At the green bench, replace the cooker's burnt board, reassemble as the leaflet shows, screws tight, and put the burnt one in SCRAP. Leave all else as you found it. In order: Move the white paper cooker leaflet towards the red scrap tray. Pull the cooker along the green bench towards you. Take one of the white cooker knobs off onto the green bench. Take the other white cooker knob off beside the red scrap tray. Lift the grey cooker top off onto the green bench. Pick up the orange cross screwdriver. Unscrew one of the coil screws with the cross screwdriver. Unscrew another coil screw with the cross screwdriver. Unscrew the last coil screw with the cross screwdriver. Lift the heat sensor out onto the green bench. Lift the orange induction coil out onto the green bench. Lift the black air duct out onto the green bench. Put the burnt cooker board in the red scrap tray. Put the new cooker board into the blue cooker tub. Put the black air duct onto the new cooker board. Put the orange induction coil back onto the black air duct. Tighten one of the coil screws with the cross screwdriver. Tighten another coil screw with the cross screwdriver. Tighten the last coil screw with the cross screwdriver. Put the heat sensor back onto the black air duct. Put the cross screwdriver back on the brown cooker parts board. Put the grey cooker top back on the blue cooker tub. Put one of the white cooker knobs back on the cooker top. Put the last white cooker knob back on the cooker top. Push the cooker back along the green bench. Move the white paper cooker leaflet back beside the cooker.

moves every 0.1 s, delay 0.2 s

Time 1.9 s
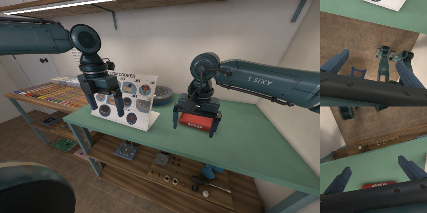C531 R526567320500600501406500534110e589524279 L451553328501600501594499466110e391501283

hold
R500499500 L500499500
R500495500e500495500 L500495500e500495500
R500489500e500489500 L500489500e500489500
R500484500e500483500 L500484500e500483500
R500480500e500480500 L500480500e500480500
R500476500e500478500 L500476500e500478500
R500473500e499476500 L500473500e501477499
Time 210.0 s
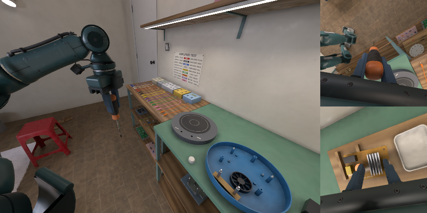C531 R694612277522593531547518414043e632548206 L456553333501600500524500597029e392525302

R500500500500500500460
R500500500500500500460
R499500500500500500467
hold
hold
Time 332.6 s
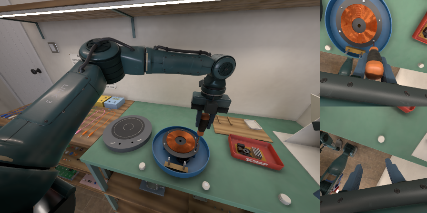C531 R601579280500600500594500534054e632542214 L539569328500600500600500498029e465508317

L501501501501444500500
L501500500500464500500
L501500500500486499500
hold
hold
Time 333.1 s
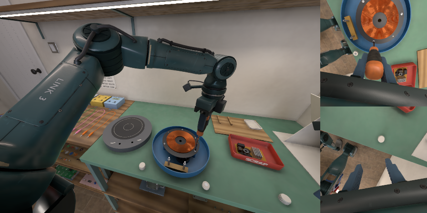C531 R601579280500600500594500534054e632541214 L540569328500600500567500574029e467505315

L499503500
L499507500500504501500
L500506500500524500500e500505503
L500504499500547500500e498509506
L499504499499558500500e496513509
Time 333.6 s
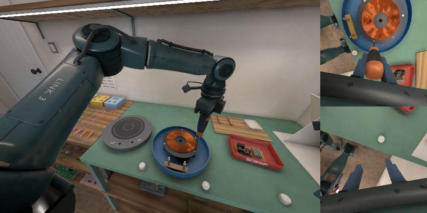C531 R601579280500600500594500534054e632542214 L540570328500600500567500574029e467505315

L499504500499561500500e496514509
L499504500499561500500e496514508
L499504500499562500500e497514508
L499504501499560500500e497514508
L499504501499561500500e497513507
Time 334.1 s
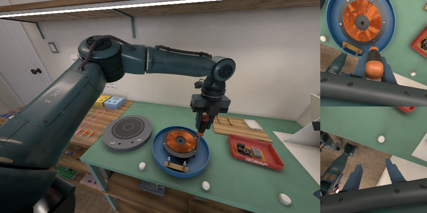C531 R601579280500600500594500534054e632541214 L539570328500600501597500476029e465511319

L500504501499561500500e498513506
L500504501499562500500e499513505
L500504501499561500500e499512505
L500504501499561500500e499512505
L500504501499561500500e499512505
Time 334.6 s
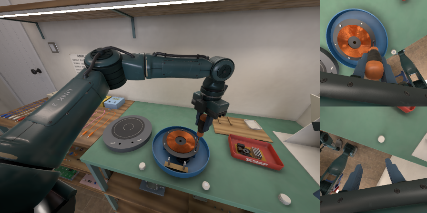C531 R601579280500600500594500534054e633542214 L539570329499600500534501406029e464516321

L501504502499561500500e500512504
L501504502499561500500e500510503
L501504501499561500500e501510503
L501504501499561500500e500510503
L502504501499561500500e501511503
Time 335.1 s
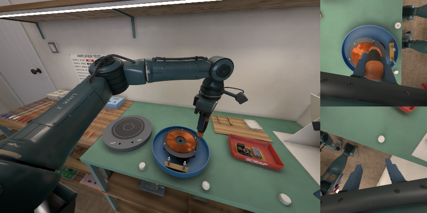C531 R601579280500600500594500534054e632541214 L539570329500600500425500434029e464521323

L502504500499562500500e501509502
L502504500499561500500e501508502
L502504500499561500500e500509502
L501503500499558500500e500508502
L501499500499537499500
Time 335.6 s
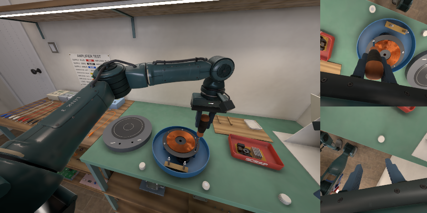C531 R601579280500600500594500534054e632542214 L539571329499600500407499536029e466525324

L500496500500511499500
L500495500500479500500
L500496500501454500500e499493498
L499498500500442500500e498491498
L498499500500440500500
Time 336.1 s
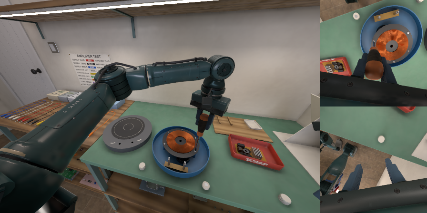C531 R601579280500600500594500534054e632542214 L539570329500600500422500563029e465526324

L498500500500439500500
L499500500501439500500e498492498
L499500500501440500500
L499499499500440500500e499490497
L499500499500439500500
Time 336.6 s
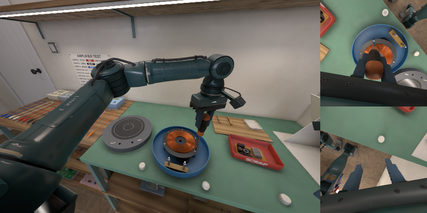C531 R601579280500600500594500534054e632541214 L539569329500600500408500461029e464522323

L500500499500440500500
L500500498500440500500e500490496
L500500498500440500500
L500499498501439500500
L500500499500440500500e501488495
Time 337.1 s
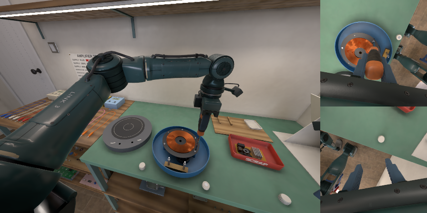C531 R601579280500600500594500534054e632541214 L539569329500600500491500400029e464518322

L501500500500440500500
L501499499500440500500
L501500499501439500500e502488494
L501500499501440500500
L501499500501440500500e503487492
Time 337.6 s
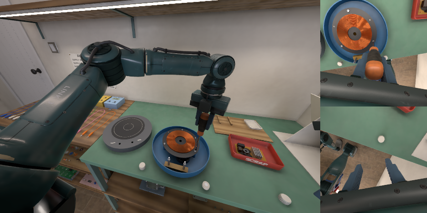C531 R601579280500600500594500534054e632541214 L539569328500600500590500456029e465511319

L501500501500440500500
L501501501500439500500e504488492
L501502500500444500500
L501504500501464500500
L500506500501490500500
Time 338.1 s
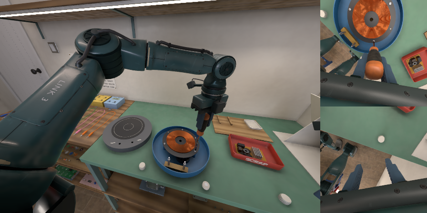C531 R601579280500600500594500534054e632541214 L540570328500600500581500559029e467505315

L499505500500522500500e498505503
L499504500499546500500e497510507
L499504500499558500500e496513509
L499504500499561500500e496514509
L499504500499562500500e496514508
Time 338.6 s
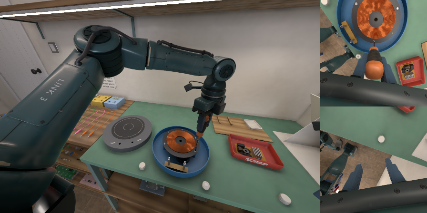C531 R601579280500600500594500534054e632542214 L540571328500600500591500541029e466507317

L499504500499562500500e496514508
L499504501499562500500e496514508
L499504501499562500500e496515508
L499504501499562500500e497514507
L500504501499562500500e498512505
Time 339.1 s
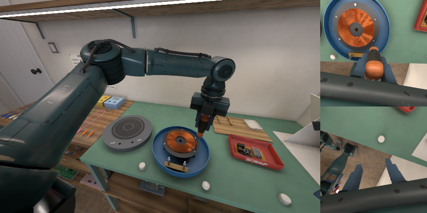C531 R601579280500600500594500534054e633542214 L539571328499600500578501438029e465514320

L500504502499562500500e498512505
L500504502499561500500e498512505
L500504502499561499500e498512505
L501504501499562500500e499512504
L501504501499562500500e500512504
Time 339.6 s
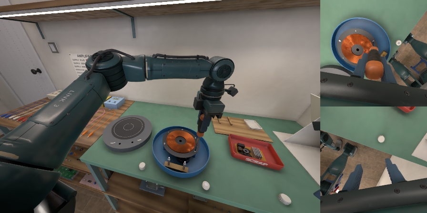C531 R601579280500600500594500534054e632542214 L539571329499600501481500402029e464519322

L501504501499561500500e500511504
L501504501499561500500e500510503
L501504501499562500500e500510503
L502504501499562500500e501511503
L502504500499560500500e501508502
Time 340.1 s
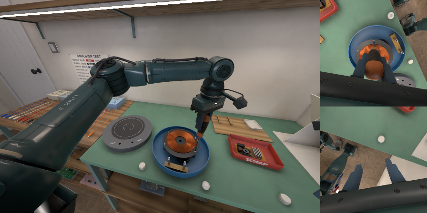C531 R601579280500600500594500534054e633542214 L539571329499600501408500461029e465522323

L500500500500490500500e499497499
hold
hold
hold
hold
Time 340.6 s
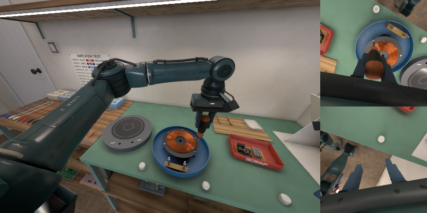C531 R601579280500600500594500534054e632541214 L539570329499600501400499498029e465523323

L500501501500509500500
L500501501499520500500
L500502501499525500500
L500502500500526499500
R500500500 L500503500500526499500
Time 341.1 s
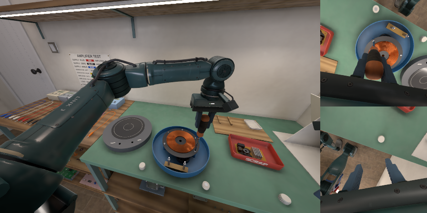C531 R601579280500600500594500534054e632541214 L539571330499600500401499513029e465524324

L500503500500526500500
L500503500500518500500
L500503500500508500500
L500502501500499500500
L500501501500494500500
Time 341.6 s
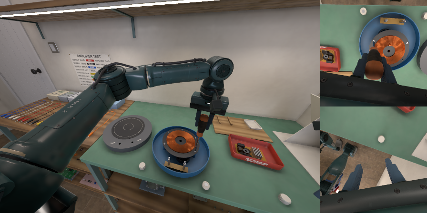C531 R601579280500600500594500534054e632541214 L539571330500600500411500546029e465526325

L500500500500494500500
L500499500
L500495500e500495499
R496501501500501500484 L500489500e501492498
R478507508500507500500 L500480500e502488496
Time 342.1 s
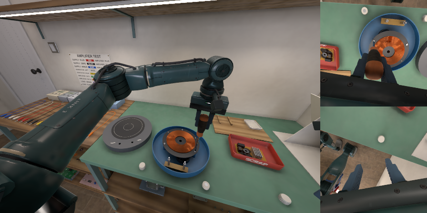C531 R601579280500600500594500534054e632541214 L539570330500600500408500540029e465526324

R457514515500512500500 L499472500e502485495
R446518519500515500500 L494464501
R444518520501516500500 L486461501
R444518520501517501500 L466472502
R445517519501517501500 L448488504e449490504
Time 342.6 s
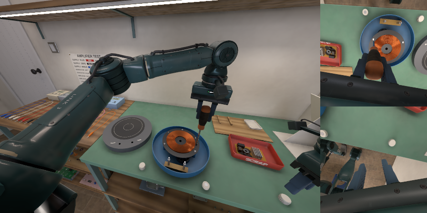C531 R583585286500600499599500517038e630542232 L537557330500600500409500540029e463518322

R444517520501517500500 L436497504e437491501
R445517519501516500500 L435499503e437497498
R446519519501516501500 L436500503e439505495
R450521518501516501500e468507542 L436500504e442509492
R467528511500510501500 L435500504e442512488
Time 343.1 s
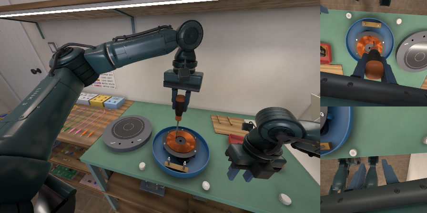C531 R554594296500600500599500487038e617546259 L509552331501600500408501540029e433516322

R485530505 L435500503e444511483
R497521501 L436500503e446507476
L437500503e449508472
L436500503e454514472
L440500503e461518474
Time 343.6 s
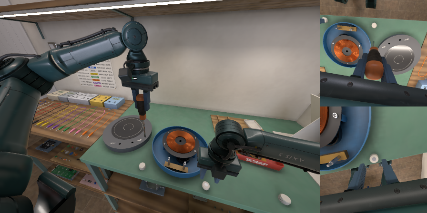C531 R543606300499600500597501475038e610551266 L475552332501600500408501540029e404521311

L462500502
L485500501
hold
hold
hold
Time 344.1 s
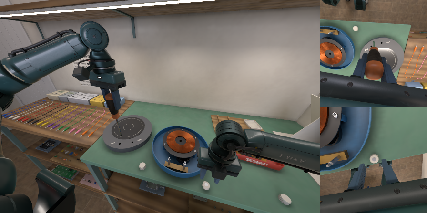C531 R543606300499600501597501476038e610550266 L455552333501600500409501540029e393527303

hold
R499517498 L501500500
R499531497
R499529497
R500515499
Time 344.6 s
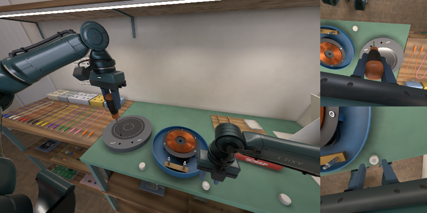C531 R543612299499600500597501476038e610554266 L456552333500600500409500540029e393527304

R500505500
R500502500500501500462
hold
R500500500500500500500
hold
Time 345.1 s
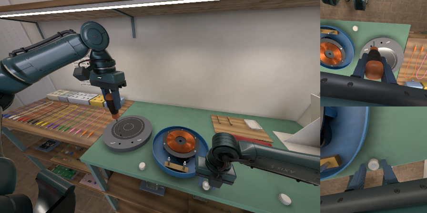C531 R543616299499600501597501475027e610556265 L456552333500600500409500540029e393527304

hold
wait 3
R500498500
R500491500
R500482500
R500476500
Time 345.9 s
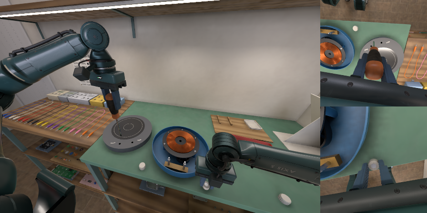C531 R542615299499600501597501475024e610555265 L456552333500600500409500540029e393527304

R500477500
R500486500
hold
hold
hold
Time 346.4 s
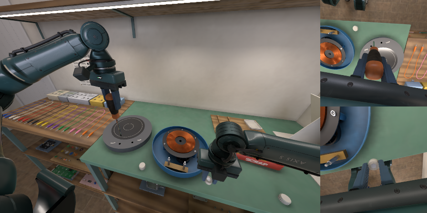C531 R542606299499600501597501475024e610551266 L456552333501600500409500540029e393527304

R500487501
R498475506
R491476523
R484487541500501500500
R480496552
R480500553
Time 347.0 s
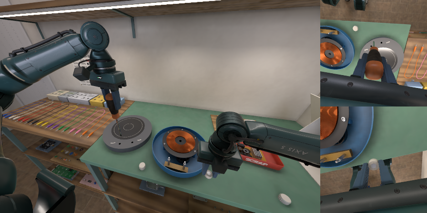C531 R541599303499600501597501475024e608548268 L456552333500600500409500540029e393527304

R480501553501501500500
R480501554
R479501554501501500500
R481503550501501500500
R487509534
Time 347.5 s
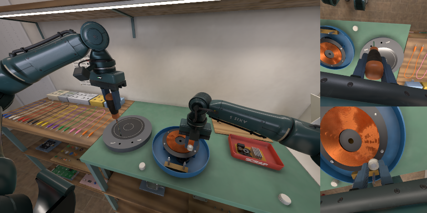C531 R529598333499600500596501473024e583546284 L456552333500600500409500540029e393527304

R494514516
R499511505
hold
hold
hold
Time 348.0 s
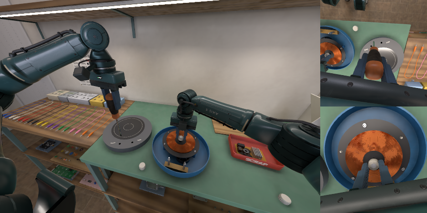C531 R524602345499600501596501473024e573548287 L456552333500600500409500540029e393527304

hold
R501501499
R501503499
R501504499
R500505500499500500500
R500505500
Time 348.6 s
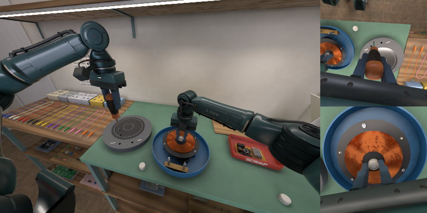C531 R525603345499600501596501473024e574549287 L456552333501600500409500540029e393527304

R499506500
R500506500
R500506500
hold
hold
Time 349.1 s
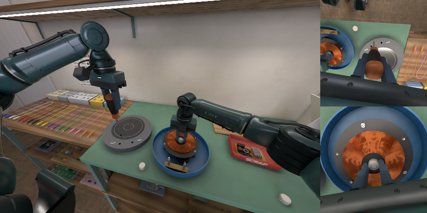C531 R525605345499600500596501473024e573550287 L456552333501600500409500540029e393527304

R500500500
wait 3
R500500500500500500510
R500500500500500500507
hold
hold
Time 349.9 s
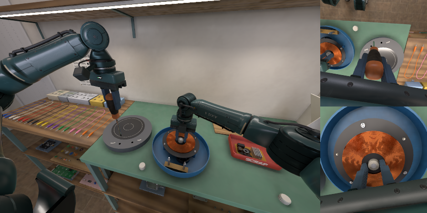C531 R525605345499600500596501473031e573550287 L456552333501600500409500540029e393527304

R500490500
R501465500
R504445496503495501525 L509500498499499498500
R511443488510483505500 L532499493497499493500
R518452480516472508500 L553498489495499488500
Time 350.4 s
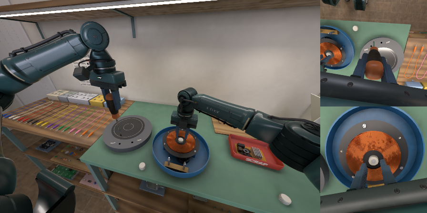C531 R525596345499600501596501473032e574547287 L456552333501600500408501540029e393527303

R523455475519465510500 L563497486494499485500e523493517
R522456472521461511500 L563497486493498485500e524492516
R522456470522459511500 L564497486493498484500e525494516
R523457469521460511500 L565497486493498484500e526497516
R522456468521460511500 L564497487494499484500e527498515
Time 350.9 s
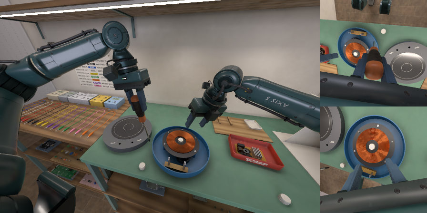C531 R535568331472592527591516539056e606540270 L488551327526596489411528536029e405523313

R522456467521459511500 L563497487494499484500e528501515
R522455466522459511500 L564496487494498484500e530503515
R520460470519464510500 L565496486493498484500e531504514
R512477482511479506500 L564495487493498484500e532505513
L555496489494498485500e529507511
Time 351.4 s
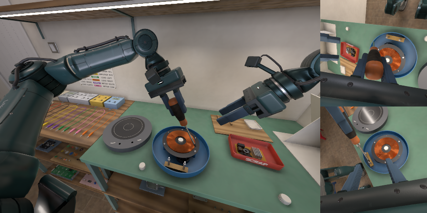C531 R547545314437573526541503591056e622546251 L521549320551584480422555529029e421523321

L532497494497499491500e516505506
Le505502502
L501499500
hold
hold
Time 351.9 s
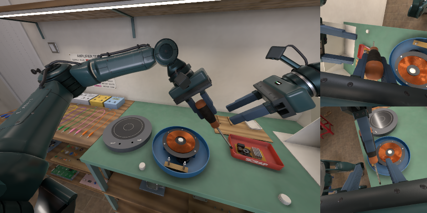C531 R548544313433571524534500594056e623547250 L536548317562575477429566525029e429525324

R490510503
R480520507
R476526509
R478524508
R486514504
